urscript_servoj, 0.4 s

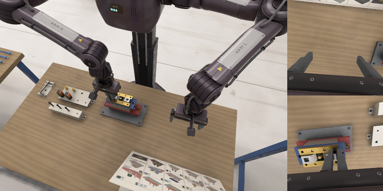R joints 100 11 -117 105 -64 3 3, 391 -4 156, 0 0 -100, -1 -100 0, 9. L joints 112 69 -129 108 -70 2 -53, 423 362 172, 0 0 -100, 1 -100 0, 110. Torso joints 871. Base. Camera 709 287 857, -46 -18 -87, -31 95 -3
servoj([1.7458, 0.1864, -2.0337, 1.8260, -1.1111, 0.0564, 0.0574]) # right
rq_move(235) # right
servoj([1.9541, 1.1995, -2.2594, 1.8814, -1.2149, 0.0290, -0.9245]) # left
rq_move(0) # left
set_torso([0.871])
set_base([0.000, 0.000, 0.0000])

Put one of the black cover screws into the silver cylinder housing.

servoj([1.7473, 0.1822, -2.0308, 1.8239, -1.1160, 0.0608, 0.0594]) # right
rq_move(200) # right
servoj([1.9548, 1.2003, -2.2593, 1.8818, -1.2159, 0.0293, -0.9250]) # left
set_base([0.000, 0.000, -0.0001])
